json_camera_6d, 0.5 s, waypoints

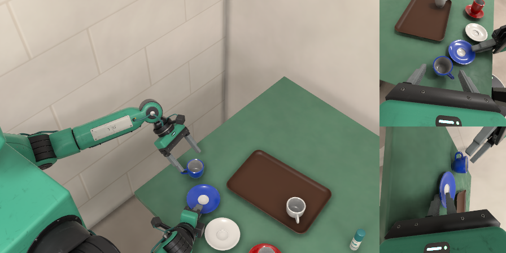R 27 270 1467, 32 -33 89, 12 -91 -39, 16. L -4 108 1537, 59 76 27, -59 63 -50, 84. Camera 1326, -5 -63 -77
{"right": {"position": [0.027, 0.270, 1.467], "rotation": [-0.941, -0.230, 0.249, 0.121, -0.914, -0.387], "gripper": 0.016}, "left": {"position": [-0.004, 0.108, 1.537], "rotation": [0.552, -0.128, -0.824, -0.593, 0.635, -0.496], "gripper": 0.084}}

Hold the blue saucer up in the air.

{"right": {"position": [0.027, 0.269, 1.468], "rotation": [-0.939, -0.244, 0.243, 0.137, -0.912, -0.387], "gripper": 0.016}, "left": {"position": [0.019, 0.139, 1.549], "rotation": [0.557, -0.135, -0.820, -0.586, 0.635, -0.503], "gripper": 0.084}}
